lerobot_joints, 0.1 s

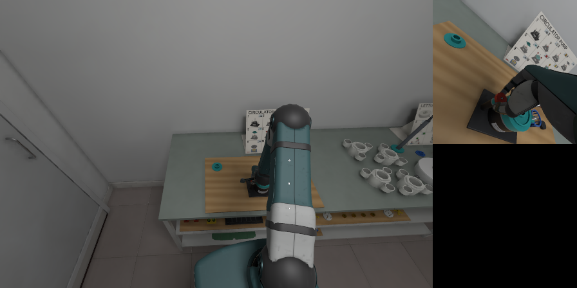R joints 19 56 120 -33 0, 515 -142 867, 0 0 -100, 95 -32 0, 11, tips 16 28 125, 16 63 126, 6 45 76. Torso joints 787. Camera 19 158 1739, 67 -12 -73, -18 -98 0
{"j1.pos": 19.1, "j2.pos": 56.4, "j3.pos": 120.0, "j4.pos": -33.3, "j5.pos": -0.3, "grip.pos": 11, "thumb_x.pos": 16.3, "thumb_y.pos": 27.9, "thumb_z.pos": 124.6, "index_x.pos": 16.1, "index_y.pos": 63.0, "index_z.pos": 125.8, "middle_x.pos": 6.0, "middle_y.pos": 44.5, "middle_z.pos": 75.8, "t1.pos": 787.4}

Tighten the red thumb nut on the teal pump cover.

{"j1.pos": 19.1, "j2.pos": 56.3, "j3.pos": 120.0, "j4.pos": -33.2, "j5.pos": -0.2, "grip.pos": 17, "thumb_x.pos": 16.8, "thumb_y.pos": 24.4, "thumb_z.pos": 124.8, "index_x.pos": 15.1, "index_y.pos": 68.0, "index_z.pos": 125.8, "middle_x.pos": 6.0, "middle_y.pos": 44.6, "middle_z.pos": 75.1, "t1.pos": 787.4}
